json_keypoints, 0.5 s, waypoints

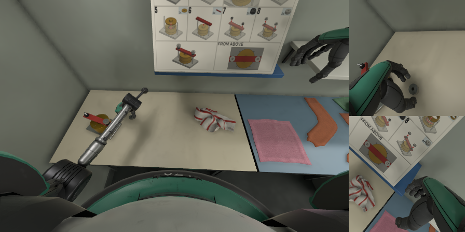R 419 -379 1193, 0 1 -100, 98 18 0, 65, tips 15 7 124, 21 86 126, 4 86 125, -13 87 122, -28 89 109. L 483 280 823, 0 0 -100, -50 -87 0, 46, tips 15 -16 124, 24 -77 125, 6 -77 125, -10 -40 66, -21 -39 60. Base. Head 2 55. Camera 79 2 1430, 55 2 -83, 4 -100 0
{"right": {"points": [418.7, -379.8, 1313.1, 377.4, -386.1, 1192.9, 460.7, -371.2, 1193.3], "thumb": [14.9, 6.7, 124.2], "index": [20.9, 86.3, 125.5], "middle": [3.8, 86.3, 125.4], "ring": [-12.8, 86.9, 121.7], "little": [-27.7, 88.7, 109.4]}, "left": {"points": [483.0, 280.1, 942.6, 466.5, 251.2, 822.7, 499.6, 308.6, 822.6], "thumb": [14.8, -16.0, 124.0], "index": [23.8, -77.3, 124.9], "middle": [5.8, -77.1, 124.9], "ring": [-9.9, -39.7, 65.9], "little": [-21.0, -38.8, 59.7]}, "base": [0.0, 0.0, 0.000], "head": [0.038, 0.968]}

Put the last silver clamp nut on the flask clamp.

{"right": {"points": [418.3, -379.6, 1313.2, 377.0, -385.9, 1193.1, 460.2, -371.0, 1193.4], "thumb": [14.6, 6.3, 123.9], "index": [20.8, 85.8, 125.5], "middle": [3.8, 86.0, 125.1], "ring": [-13.0, 87.4, 121.7], "little": [-27.6, 88.8, 109.6]}, "left": {"points": [481.4, 281.5, 916.4, 465.1, 252.3, 796.4, 498.4, 310.1, 796.4], "thumb": [14.7, -16.1, 124.0], "index": [23.7, -76.6, 124.9], "middle": [5.8, -76.4, 124.8], "ring": [-9.9, -39.8, 65.3], "little": [-21.2, -39.2, 59.3]}, "base": [0.1, 0.1, 0.000]}
